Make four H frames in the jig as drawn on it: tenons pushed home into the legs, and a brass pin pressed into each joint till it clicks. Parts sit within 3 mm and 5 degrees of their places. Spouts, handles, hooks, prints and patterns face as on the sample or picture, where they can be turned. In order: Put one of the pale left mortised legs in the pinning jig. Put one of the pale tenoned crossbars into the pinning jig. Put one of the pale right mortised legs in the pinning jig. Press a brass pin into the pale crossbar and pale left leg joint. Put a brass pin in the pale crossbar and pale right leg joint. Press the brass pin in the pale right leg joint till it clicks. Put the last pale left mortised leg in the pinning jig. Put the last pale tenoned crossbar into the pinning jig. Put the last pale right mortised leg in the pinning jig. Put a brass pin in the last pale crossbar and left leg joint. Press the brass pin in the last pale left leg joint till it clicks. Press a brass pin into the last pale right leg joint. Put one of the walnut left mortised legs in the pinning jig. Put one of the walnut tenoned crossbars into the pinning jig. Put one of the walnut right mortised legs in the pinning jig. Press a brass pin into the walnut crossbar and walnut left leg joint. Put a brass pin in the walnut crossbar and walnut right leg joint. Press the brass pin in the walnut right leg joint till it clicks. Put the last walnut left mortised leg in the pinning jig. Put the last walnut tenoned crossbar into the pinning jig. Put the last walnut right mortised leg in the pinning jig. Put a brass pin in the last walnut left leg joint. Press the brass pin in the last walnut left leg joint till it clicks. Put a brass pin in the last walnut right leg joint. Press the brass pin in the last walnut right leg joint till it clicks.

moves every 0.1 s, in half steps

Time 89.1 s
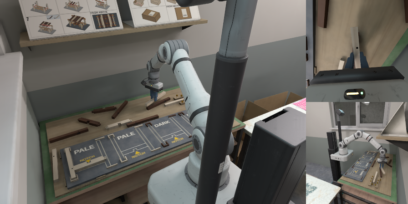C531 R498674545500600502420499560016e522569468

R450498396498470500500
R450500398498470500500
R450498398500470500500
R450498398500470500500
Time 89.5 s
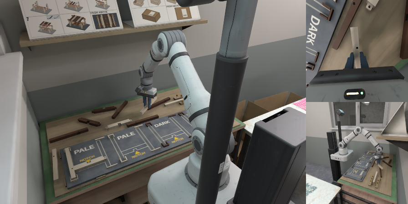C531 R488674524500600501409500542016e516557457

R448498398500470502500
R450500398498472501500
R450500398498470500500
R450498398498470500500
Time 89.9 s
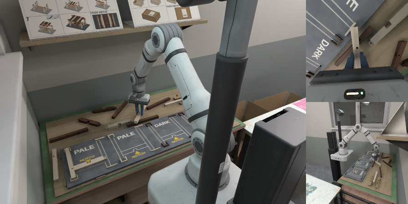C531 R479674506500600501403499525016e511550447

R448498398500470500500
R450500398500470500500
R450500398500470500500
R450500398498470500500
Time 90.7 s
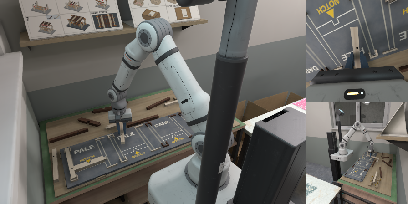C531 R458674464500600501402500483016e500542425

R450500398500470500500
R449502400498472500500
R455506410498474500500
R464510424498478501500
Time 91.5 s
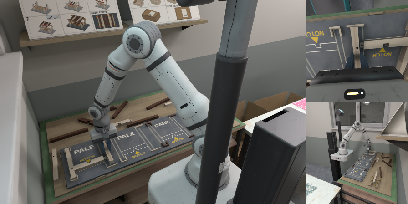C531 R443677434500600501411500454016e491542412

hold
hold
hold
R500504502
R500510502498502500500
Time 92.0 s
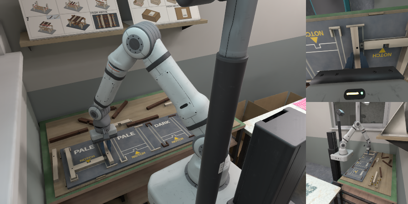C531 R443677434500600501412500453016e491543412

R500516500
R500518500
R498514500
R496508499
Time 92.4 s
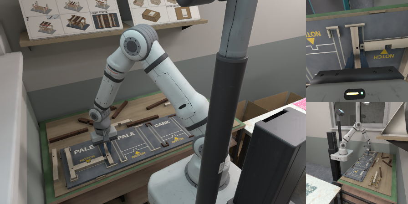C531 R443681434500600500411500454016e489545413

R493504496
R487502493
R482502490
R478502489
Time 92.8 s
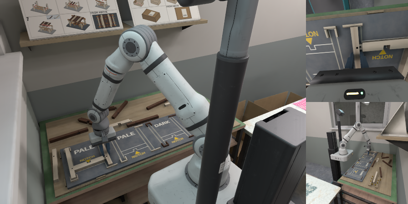C531 R441681433500600500411500454016e487545413

R475502486500504502500
R476502488
R479502491
hold
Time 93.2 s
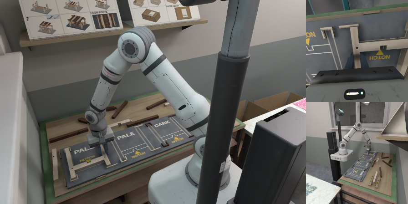C531 R439681432501600500411501454016e486546412

R487502495
R494502499499500504510
R496502499
hold
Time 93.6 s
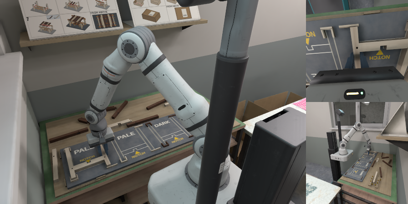C531 R439681432500600500411501454021e486546412

hold
R502498500
hold
hold
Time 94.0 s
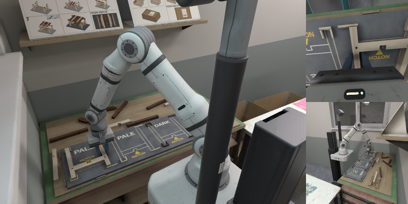C531 R439681432500600500411500454026e487546412

R500500500
hold
R500498500
R500484500
R503468503
R515458516
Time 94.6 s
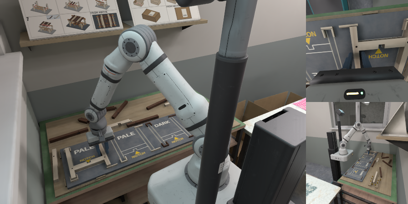C531 R439678433500600500411500454026e488544411

R531460534500500500497
R550474559
R564488577502500500500
R572498587
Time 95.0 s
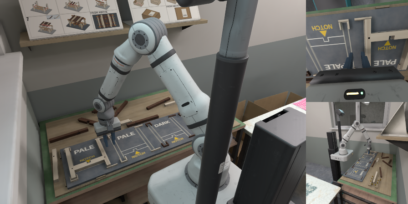C531 R448673443499600500411500454023e496540415

R574500587504500501500
R576500587
R576500587504500501500
R576500589
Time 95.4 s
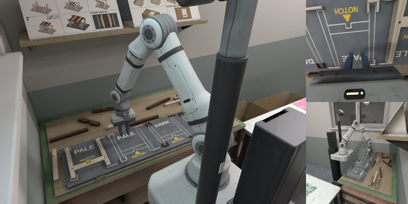C531 R462672459499600502411500454023e505539424

R576500587502500500500
R576500587502500500500
R576500587
R574500589504500501500
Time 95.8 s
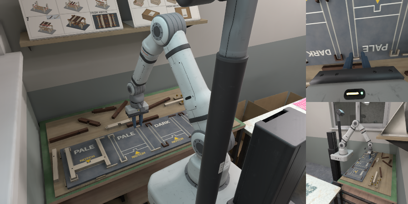C531 R479673479498600503411499454023e513539433

R574498589
R576498587504500501500
R576500587
R576500587
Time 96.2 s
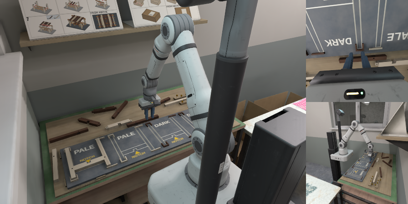C531 R495672497497600505411499454023e521542442

R574500587504500501500
R574500587
R574500587
R576500587502500499500
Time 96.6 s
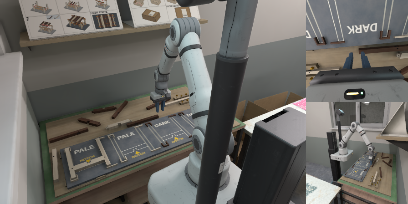C531 R510672514496600506411499454023e529546451

R576500589
R576498587504500501500
R574500587
R574500587504500501500
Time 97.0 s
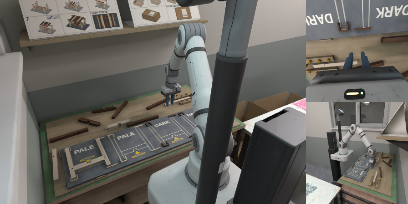C531 R523672530496600508411500454023e537553459

R574500589
R576500587504500501500
R576500587
R574500587
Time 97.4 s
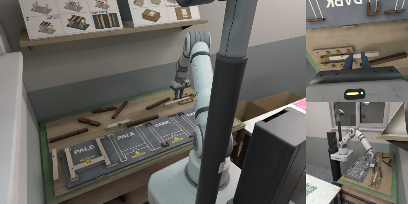C531 R539672548495599509411500454023e545563468

R574500587502500500500
R574500587504500501500
R575502585
R566506577
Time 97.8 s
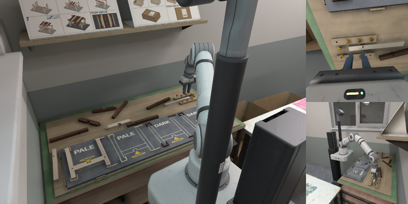C531 R556672568495599510411500454023e553578477

R554510566502500500500
R537510545
R521510523
R508506510
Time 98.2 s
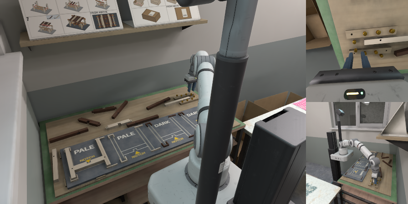C531 R564674577494599511411500454023e558593482

R503502505
R501500502502500500500
hold
hold
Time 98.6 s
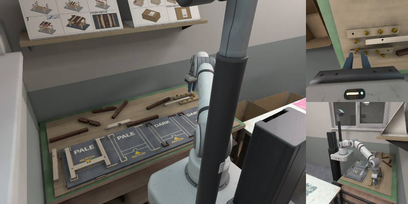C531 R565675578494599511411500454023e558594482

hold
R500510498
R500520498
R500526498
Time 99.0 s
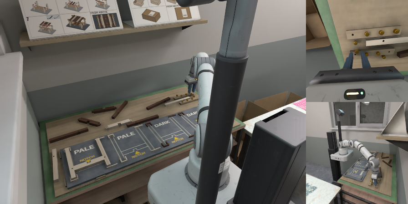C531 R565677578494599512411500454023e558594483

R500522500500500500476
R500514500
R500508500
hold
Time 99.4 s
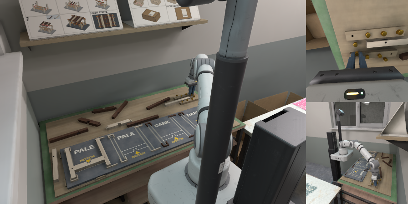C531 R565680578494599512411500454010e558596483

hold
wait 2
R500482500
R497462497
R485442484
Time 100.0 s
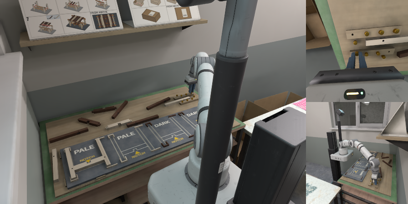C531 R564675578494599512411500454010e558594482

R469440464
R448456443
R431480425
R423496416
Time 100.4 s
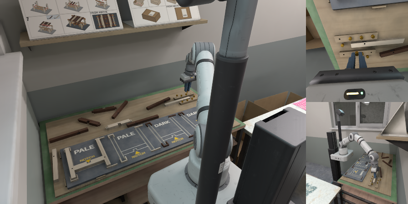C531 R553668566494599512411501454010e553575475

R421498414
R421498414
R421500414
R421500414
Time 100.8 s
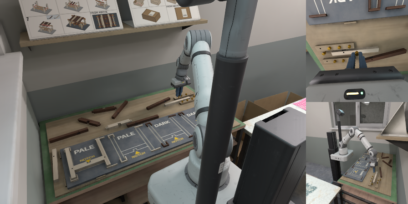C531 R539668550494599512411501454010e545560466

R421500414
R421498414
R421500414
R421500414500500500500
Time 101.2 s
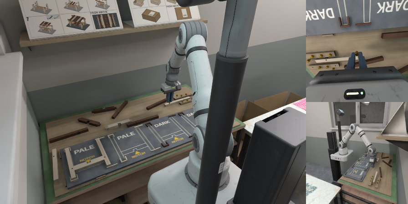C531 R523668533494599512411500454010e537550457

R421500414
R421498414
R421498416
R421498416
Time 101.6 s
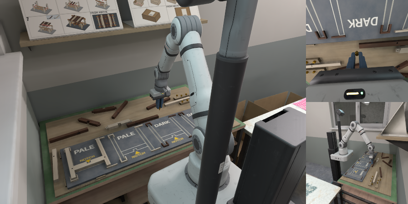C531 R505668514494599512411501454010e529544447

R421500414
R421500414
R421500414
R421500414
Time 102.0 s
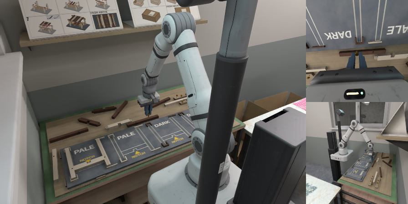C531 R489669496494599512411501454010e521540438

R421500414
R421500416
R421500416
R423498414
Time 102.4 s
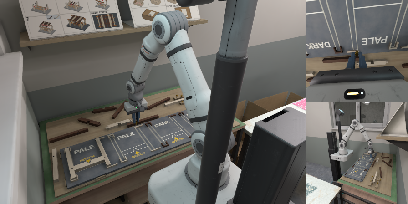C531 R473669479494599512411500454010e513538430

R423498414
R421500414
R421502414498500500500
R421500414
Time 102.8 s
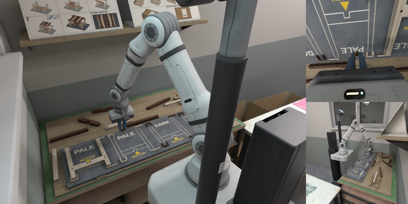C531 R457669461494599512411501454010e505537421

R421500414
R421500416
R421500416
R421500414
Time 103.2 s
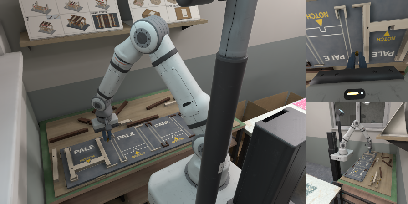C531 R440669444494599512411500454010e497539413

R421500414
R421500414
R421500416
R423502414
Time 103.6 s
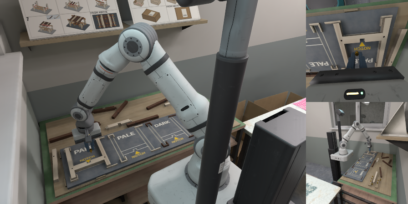C531 R424669427494599512411500454010e489542404

R425502417
R431506425
R443510437
R460512458
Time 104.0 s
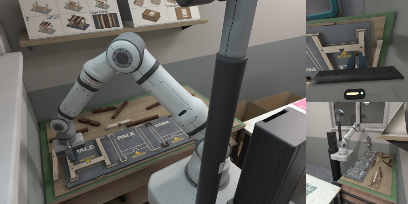C531 R411670412494599511411500454010e481547396

R479512477
R490506491
R497504497
hold
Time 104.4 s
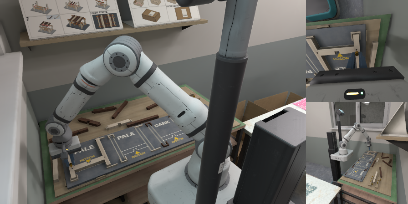C531 R409672410494599511411500454010e478549395

hold
hold
R502506500493500496500
R502512500487500495500
R500514502489500495500
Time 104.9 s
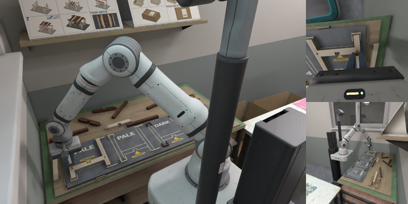C531 R409673410496600507411499454010e477550396

R500512500
R502514499
R502518499
R502524500
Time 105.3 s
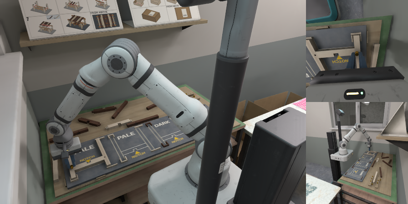C531 R409675411496600505411499454010e476552397

R502526500
R502524500
R500518500
hold
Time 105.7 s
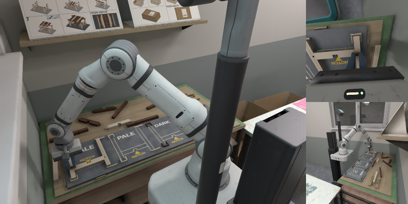C531 R409677410496600505411499454010e475553397

hold
R500508500
R502502500500500500510
R502500500500500500507
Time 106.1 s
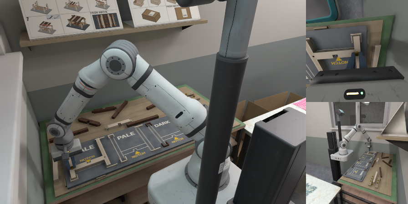C531 R409677410497600505411499454010e475553397

hold
hold
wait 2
R498496500
R500484500
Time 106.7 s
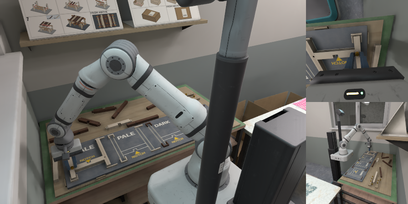C531 R409677411497600505411499454017e476553397

R501472502
R514466518
R528470537500500500506
R549482563
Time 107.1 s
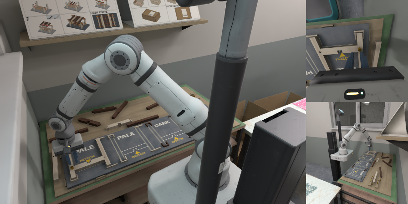C531 R411672413497600505411499454017e480549399

R565492581
R573498591
R573500593502500500500
R573500593
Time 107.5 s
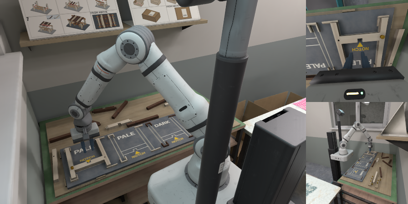C531 R426670431496600505411499454023e487544407

R573500593
R573498593
R575500593502500499500
R575500593
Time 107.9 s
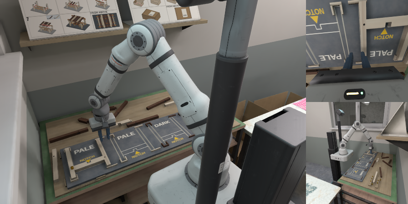C531 R441670450496600506411499454023e495541417

R573500593502500500500
R573500593
R573498593502500500500
R572498595
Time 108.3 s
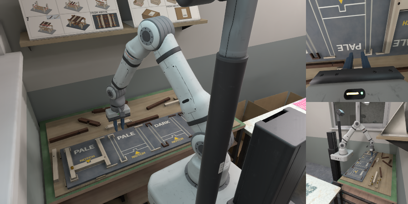C531 R456670469496600506412499453023e503541426

R572500595
R573500593502500500500
R573500591
R573498593504500499500
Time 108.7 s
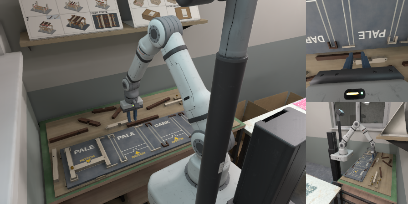C531 R471670488495600507412499453023e510542435

R575500593
R573500593
R573500593502502500500
R573500593
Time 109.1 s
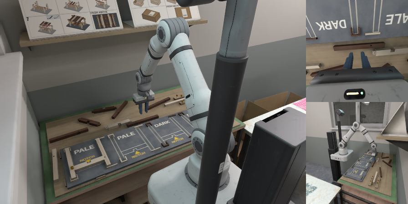C531 R484670505496600508412500453023e518545445

R575500593502500500500
R575500593
R573500593502500500500
R573500593
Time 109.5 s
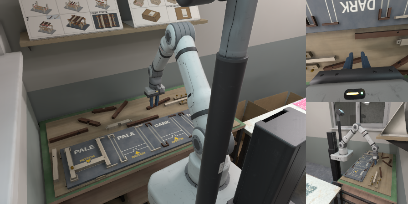C531 R499670524495599509411500454023e525551455

R573498593
R573500593502500500500
R573500593504500501500
R573500593
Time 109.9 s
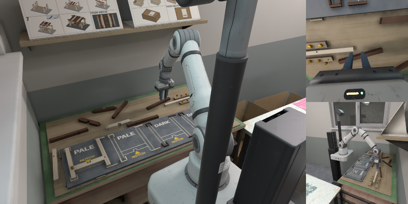C531 R514670543495599510411500454023e533560464

R573500593
R573502593
R571504590502500500500
R565512581
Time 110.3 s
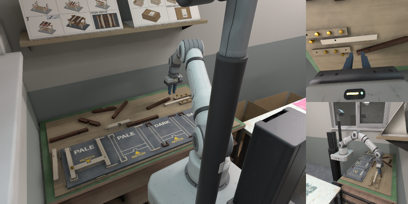C531 R529670562494599510411500454023e541573474

R554520568
R536526547
R520524527
R508514510
